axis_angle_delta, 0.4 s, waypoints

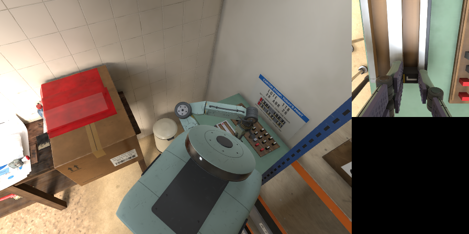R 527 -8 124, 0 0 -100, 90 -43 0, 21. Base. Camera -184 -56 1209, 45 35 -82, 62 -79 0

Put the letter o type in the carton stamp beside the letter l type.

position: 0.0 -0.2 -0.1; gripper: 3.6
